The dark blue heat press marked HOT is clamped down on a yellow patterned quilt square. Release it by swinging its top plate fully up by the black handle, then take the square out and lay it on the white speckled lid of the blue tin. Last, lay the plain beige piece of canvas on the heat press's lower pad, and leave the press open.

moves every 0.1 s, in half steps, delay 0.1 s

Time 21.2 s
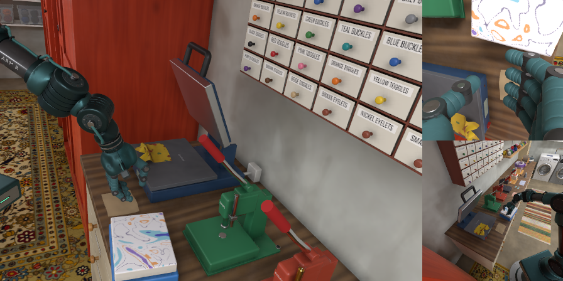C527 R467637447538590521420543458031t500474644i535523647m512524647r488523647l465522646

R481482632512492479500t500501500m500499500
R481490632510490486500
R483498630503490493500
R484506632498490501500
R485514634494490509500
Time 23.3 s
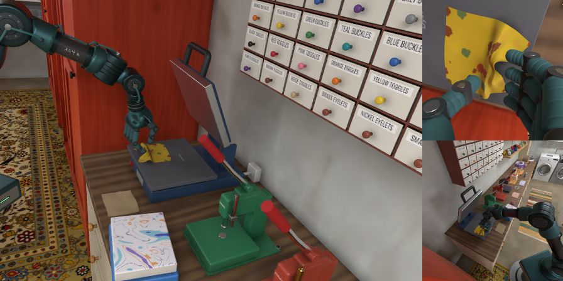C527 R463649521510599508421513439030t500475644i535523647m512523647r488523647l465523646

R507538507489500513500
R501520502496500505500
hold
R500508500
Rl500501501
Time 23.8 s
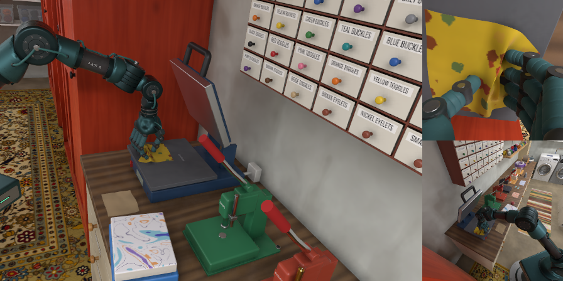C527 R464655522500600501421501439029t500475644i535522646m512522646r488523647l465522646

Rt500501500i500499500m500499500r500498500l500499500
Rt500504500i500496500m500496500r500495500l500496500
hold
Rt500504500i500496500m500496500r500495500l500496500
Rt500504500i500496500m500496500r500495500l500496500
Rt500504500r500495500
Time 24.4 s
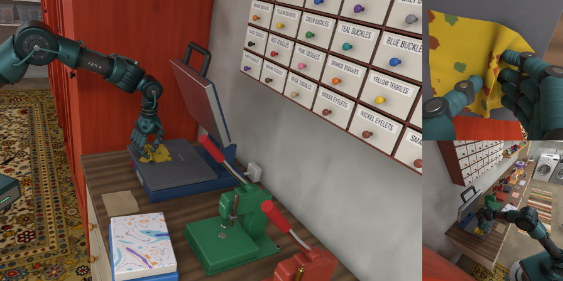C527 R464655522500600501421501439020t500479644i535518646m512517646r488518646l465517646

Rt500504501i500497501m500497501r500495501l500496501
Rt500504501i500497501m500497501r500495501
Rt500504501i500496501m500496501r500495500l500496501
Rt500505500i500495500m500495500r500494499l500495500
Rt500505500i500495500m500495500r500494500l500495500
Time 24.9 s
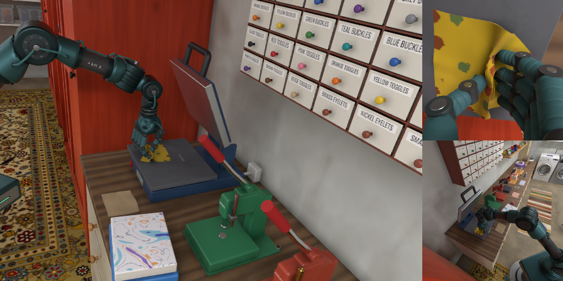C527 R464655522501600501421501439009t500484645i535512647m512512647r488511647l465512647

Rt500505500i500495500m500495500r500495500l500495500
Rt500505500i500495500m500495500r500495500l500495500
Rt500505500i500495500m500495500r500494500l500495500
Rt500505500i500495500m500495500r500494500l500495500
Rt500501500i500495500m500495500l500495500
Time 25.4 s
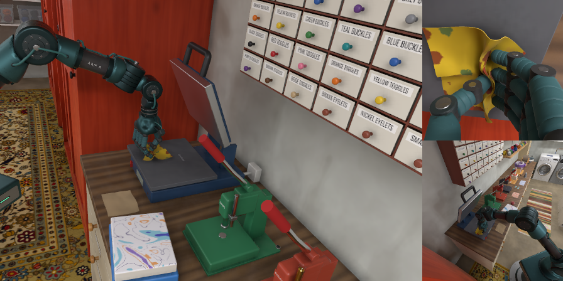C527 R464655522501600501421502439000t500488645i535505647m512506647r488505648l465504647

Rt500500499i500495500m500494500r500495499l500496500
Rt500506498i500499500m500497499r500495498l500499500
Rt500512495i500498498m500496497r500494497l500498498
Rt500516493i500497498m500496497r500492496l500497498
R497506500
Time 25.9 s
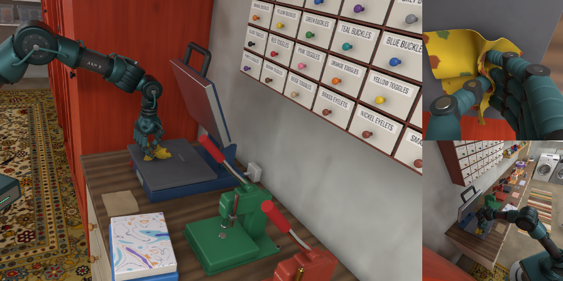C527 R464655522501600501421501439000t500489645i535500645m512505647r488504647l465500645

R496494498505500494500r500492497
R492474496511500485500
R485446489521500470500
R478428486529500462500
R475428486531500461500
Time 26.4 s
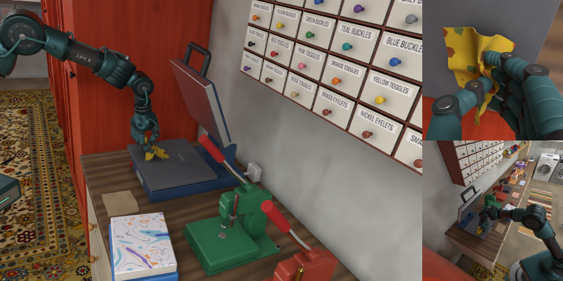C527 R462646520517598513423522440000t500491644i535498645m512505647r488505648l465498645

R477442489527500466500
R485464493518500477500
R494486495507500490500
hold
R500500500
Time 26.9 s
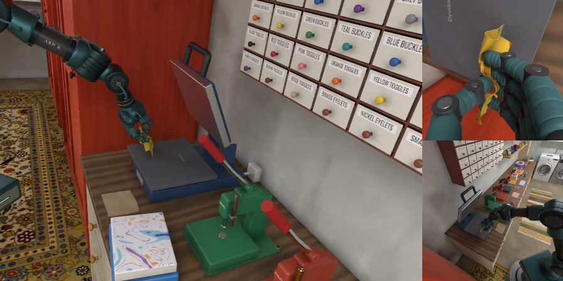C527 R459638519533591526428542445000t500491644i535498645m512505647r488505648l465498645

hold
hold
hold
hold
R500496497502500499500
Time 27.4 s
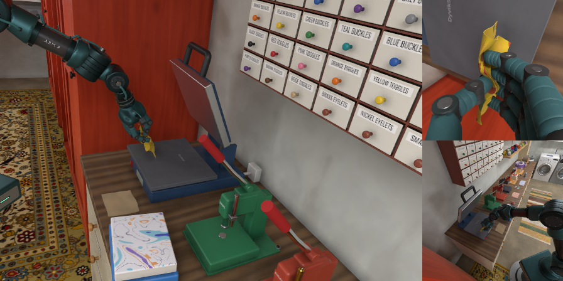C527 R459638519533591526428542444000t500491644i535498645m512505647r488505648l465498645

R497478482506500491500
R493454463513502483500
R495436435517502478500
R506436412517502476500
R523450390515504480500
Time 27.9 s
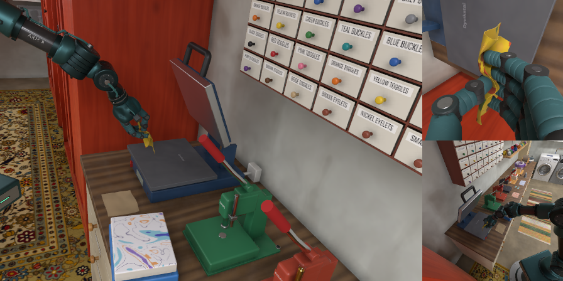C527 R459628508545583534434556450000t500491644i535498645m512505647r488505648l465498645

R538470382511504487500
R550490378505504494500
R556500382
R557508383500504500500
R560508381500504500500
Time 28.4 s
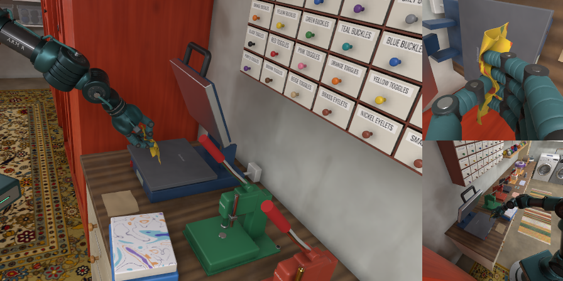C527 R471624480551578537436562455000t500491644i535498645m512505647r488505648l465498645

R558508382500504500500
R558506382500504500500
R557506383500504500500
R557508383499506498500
R560508381
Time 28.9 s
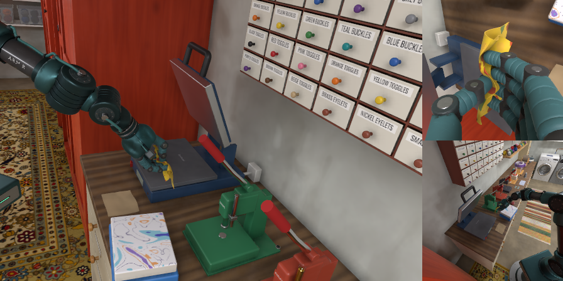C527 R486626451552578535435562457000t500491644i535498645m512505647r488505648l465498645

R558506382500504500500
R557508381500504500500
R548514385498504501500
R514538406494504509500
R477558426488502521500
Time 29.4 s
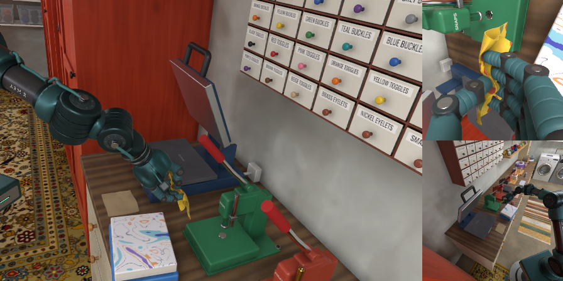C527 R498630423551580532432560458000t500491644i535498645m512505647r488505648l465498645

R445564453482502530500
R431562468478502535500
R425554477476500539500
R429552480475500540500
R441552483475500540500
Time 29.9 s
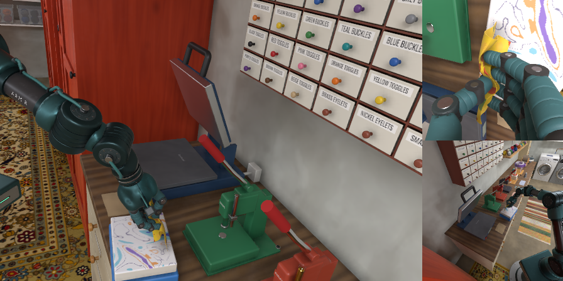C527 R482645414526595517419531451000t500491644i535498645m512506647r488505648l465498645

R455554488475500540500
R479548495478500535500
R498540504484500529500
R506522505490500517500
hold
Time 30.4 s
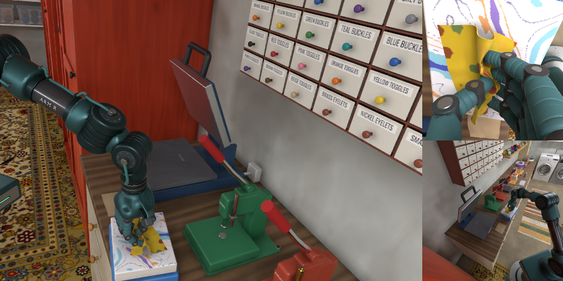C527 R476655412501600502415502448000t500491644i535498645m512506647r488505648l465498645

hold
hold
R494502499500512500500
R487502495500522500500
R483502493500526500500
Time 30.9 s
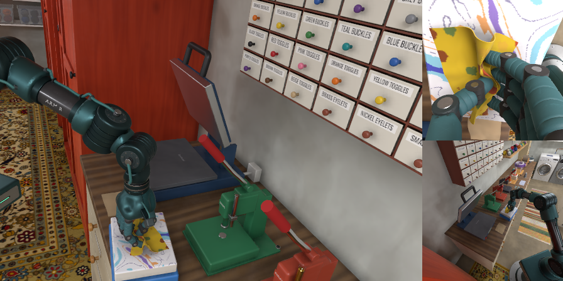C527 R475655412501600501411501454000t500491644i535498645m512506647r488505648l465498645

R484502494500522500500
R490502497500514500500
Rt500511495
hold
hold
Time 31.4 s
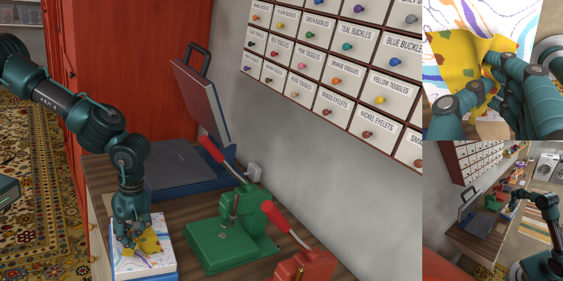C527 R473655411501600501407501463000t500492643i535498645m512506647r488505648l465498645

Rt500509496i500503500m500495498r500493497l500502500
Rt500499498i500511501m500504499r500503498l500511501
Rt500488500i500515501m500513499r500512498l500515501
Rt500483501i500519502m500514500r500516499l500519502
Rt500484502i500516502m500514501r500515500l500517502
Ri500511501l500511501
Rm500504500r500504500
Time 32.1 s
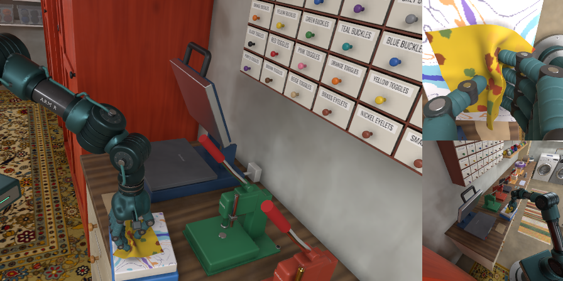C527 R473655411501600501407501463023t500479644i535519647m512520647r488520647l465519647

Rt500497500
hold
hold
R498488501
R498470501
R496448508500500497500
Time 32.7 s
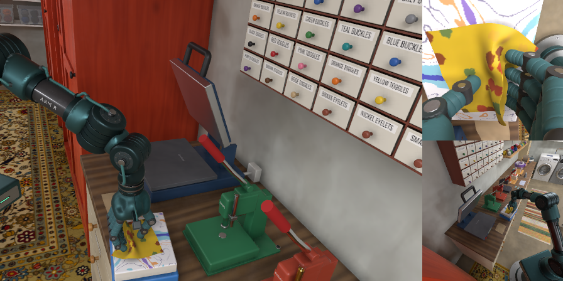C527 R473654411501600501407501463029t500475644i535523647m512523647r488523647l465522647

R488432521502500496500
R474438546505498489500
R455464574507496483500
R441490596509496479500
R433502606511496477500
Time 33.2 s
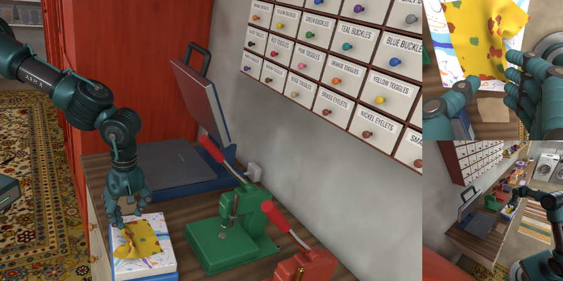C527 R467642422510599504408510462029t500475644i535523647m512523647r488523647l465522647

R435506605511494475500
R435512605511494475500
R437524604511494477500
R440538599509496481500
R445554591508496484500
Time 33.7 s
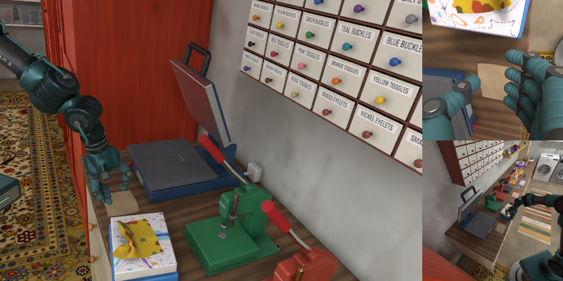C527 R451646447529595514414532460029t500475644i535523647m512523647r488523647l465522647

R449566583508496487500
R459564566506498491500
R468554552503498493500
R480536534
R489518515502500499500
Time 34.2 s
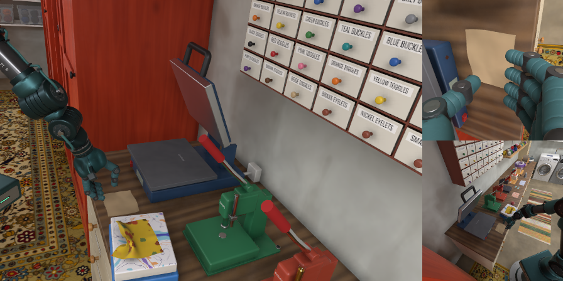C527 R441660464537591518418541460029t500475644i535523647m512523647r488523647l465522647

hold
hold
hold
R512518506492500516500
R524538513483500534500
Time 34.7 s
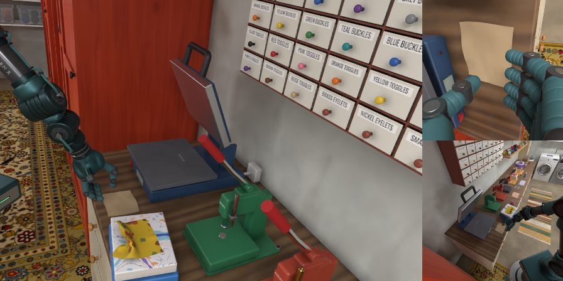C527 R440661465537591519418541460029t500475644i535523647m512523647r488523647l465522647

R534558517478500548500
R533564516477502551500
R524560513481502538500
R512548506487500524500
R503526500
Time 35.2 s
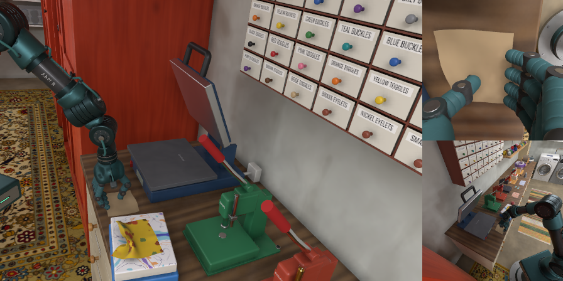C527 R446674468503600502410504457029t500475644i535523647m512523647r488523647l465522647

hold
R501508502500500500500
hold
hold
Rt500503500i500497500m500497500r500497500l500497500
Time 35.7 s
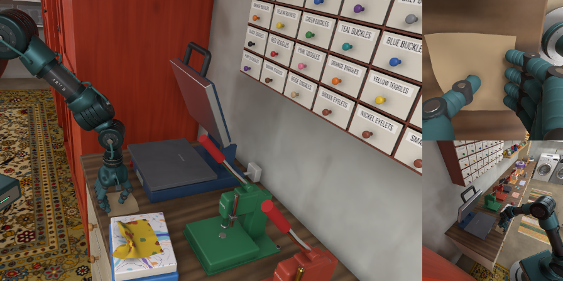C527 R446676469500600500410500457029t500475644i535523646m512523646r488523646l465522646

Rt500505500i500495500m500496500r500496500l500496500
Rl500496500
Rt500505500i500496500m500496500r500496500l500496500
Rt500505500i500496500m500496500r500496500l500496500
Ri500496500l500496500
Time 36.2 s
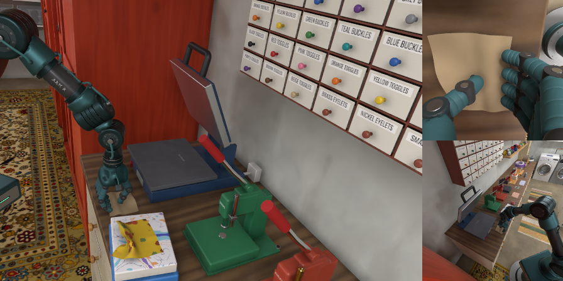C527 R446676469500600500410501457019t500480644i535517646m512517646r488517646l465517646

Rt500504500i500496500m500496500r500496500l500496500
Rt500504501i500496501m500497501l500496501
Rt500504501i500496501m500497501r500497501l500496501
Rt500505500i500496500m500496500r500497500l500496500
Rt500506500i500495500m500495500r500496500l500495500
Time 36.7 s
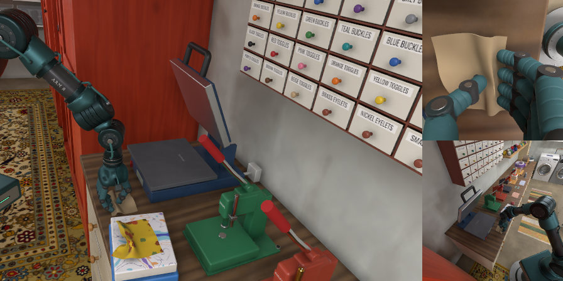C527 R446676469501600501410501457011t500484645i535512647m512513646r488513646l465512647

Rt500506500i500495500m500495500r500495500l500495500
Ri500495500m500496500l500495500
Rt500505500i500495500m500495500r500496500l500495500
Rt500506500i500495500m500495500r500495500l500495500
Rt500501500i500495500m500495500l500495500
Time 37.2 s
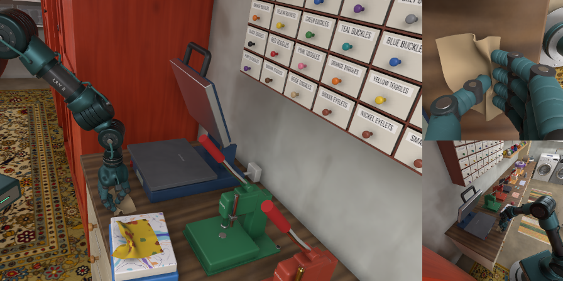C527 R446676469501600501410501457001t500489645i535505647m512507647r488508647l465505647

Ri500495500m500494500r500495500l500495500
Rr500494500
Rt500501499m500499499r500493499
Rt500506498m500497499r500497499l500499499
Rt500511496i500497499m500495498r500496498l500497499
Rt500516493i500495497m500493497r500495497l500496498
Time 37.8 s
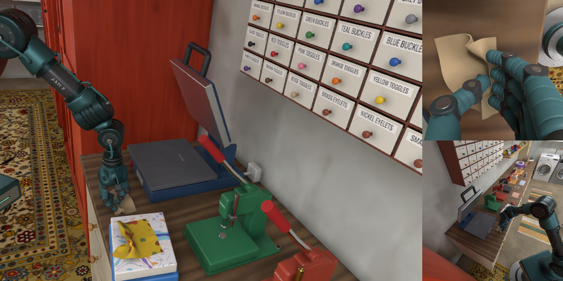C527 R446676469501600501410501457000t500487645i535500647m512505647r488505647l465500646

R497500500502500496500t500516493r500494497
R497486500506500488500
R496460498511500475500
R496436498518500460500
R495426496522500455500
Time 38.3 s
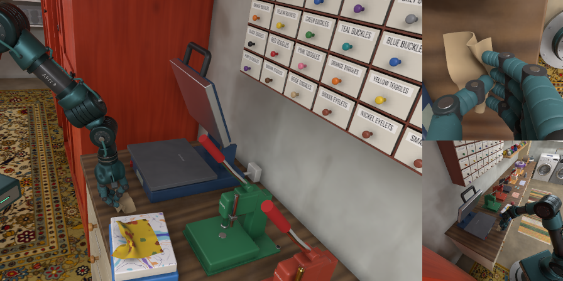C527 R446669469516598508411517457000t500491644i535496644m512505647r488505647l465497645

R495432496522500455500
R496454498516500467500
R497476500
hold
hold
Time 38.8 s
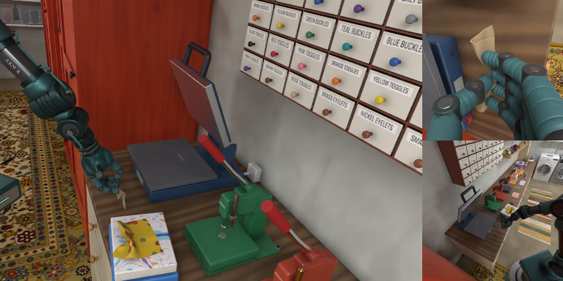C527 R446659468537591518418541461000t500491644i535496644m512505647r488505647l465497645

hold
hold
hold
hold
hold
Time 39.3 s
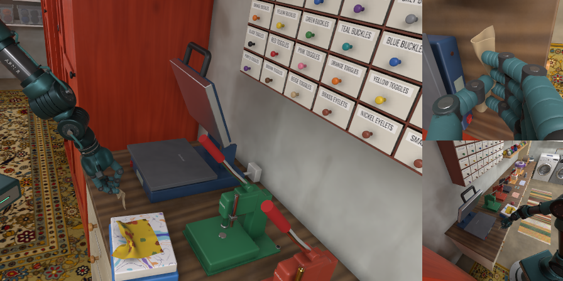C527 R446659468537591518418541461000t500491644i535496644m512505647r488505647l465497645

hold
hold
R505474507504500492500
R512446513508498484500
R523416525511498477500
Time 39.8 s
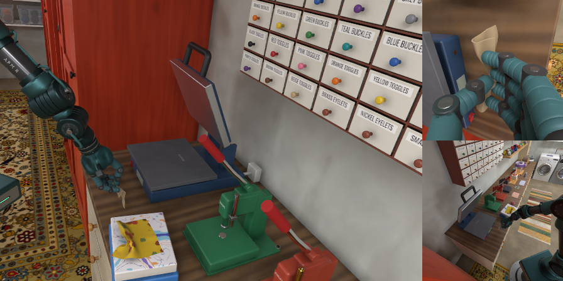C527 R447654470541589521420546462000t500491644i535496644m512505647r488505647l465497645

R534408537511498475500
R550412556511496475500
R566428571509494481500
R578456582506494488500
R584476590504494495500
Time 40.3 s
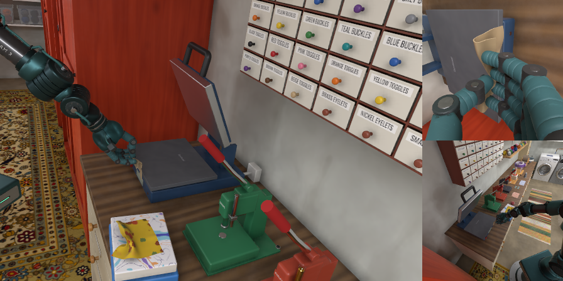C527 R460636484554579529430562463000t500491644i535496644m512505647r488505647l465497645

R586490593502494499500
R589494597502492499500
R587496590500492497500
R588496592500492497500
R586498593500494500500
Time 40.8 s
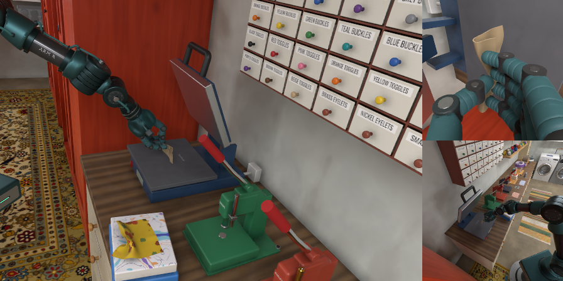C527 R481634507553578533433562459000t500491644i535496644m512505647r488505647l465497645

R577508587496494505500
R534536552488496518500
R485562510479498532500
R453566482473500544500
R446556472469500549500
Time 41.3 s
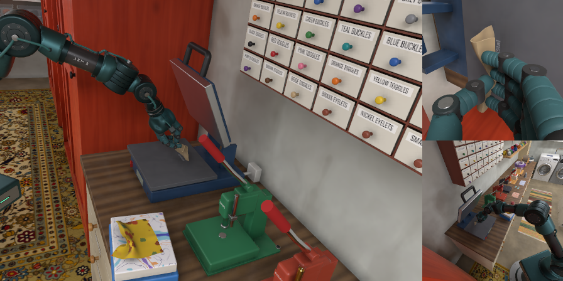C527 R485644517536590524424543451000t500491644i535496644m512505647r488505647l465497645

R455546478469500549500
R467542484471500545500
R485538493477500536500
R499530498483500527500
R504518502490500517500
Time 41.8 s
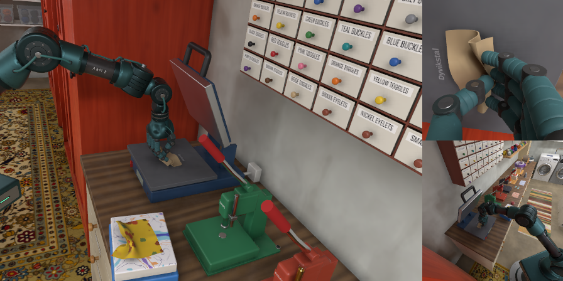C527 R478654513504600503416505445000t500491644i535496644m512505647r488505647l465497645

hold
hold
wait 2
Rt500505497i500506502m500498499r500499499l500506501
Rt500494499i500515502m500508499r500509499l500515501
Rt500486500i500523502m500513499r500514499l500520501
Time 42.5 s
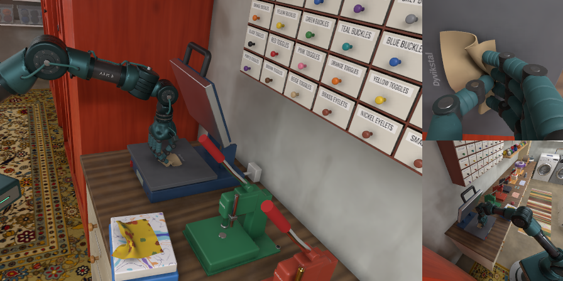C527 R479654513500600501416501445000t500491644i535501645m512507647r488507646l465501645

R500502500t500484501m500515500r500515500l500515501
Rt500488501i500513501r500510501l500513501
Rr500504501
hold
R500496500500500497500i500502500
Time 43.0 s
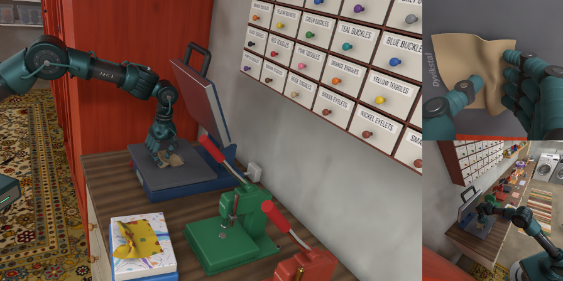C527 R479654513500600501416501445025t500477644i535520647m512521647r488521647l465520646

R500480500503500493500i500502500m500501500
R499458498506500488500i500501500
R494436495512500482500
R487422489515500477500
R466420470519500472500m500499500
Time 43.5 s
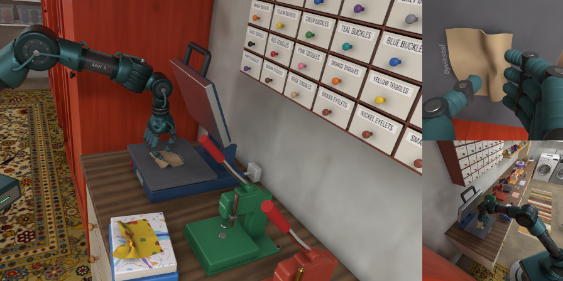C527 R478644512512599508417514446026t500477644i535521647m512522647r488521647l465521646

R444422449521500468500
R424424431523500464500
R415426426525500463500
R417430424525500463500
R423436430523500467500
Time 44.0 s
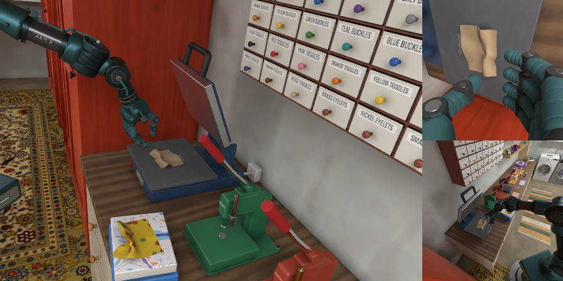C527 R462625497540588527426548452026t500477644i535521647m512521647r488521647l465521646

R439452445516498474500
R457466460512500482500
R478482479507500490500
R493492493
hold
